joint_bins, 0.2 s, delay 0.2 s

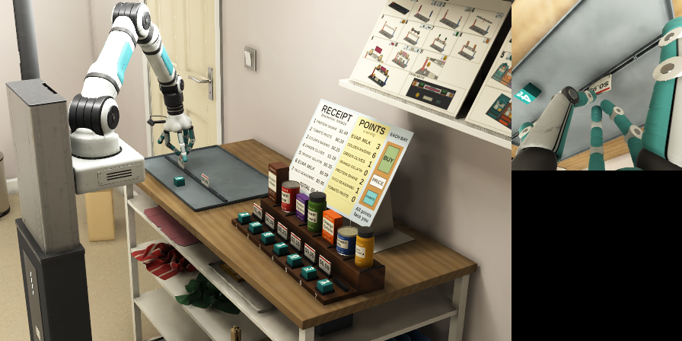R joints -44 45 94 -8 37 50, 502 399 80, 11 -1 -99, 99 0 11, 13, tips 0 -14 146, 113 -36 129, 8 11 147, -9 12 147, -111 -36 131. Torso joints 779. Base. Camera -550 -1974 1003, 46 81 -36, 87 -50 0

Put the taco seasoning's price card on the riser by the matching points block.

129 128 129 128 128 128 21 128 128 128 128 128 128 128 128 128 128 128 128 128 128 128 128 128 128 128
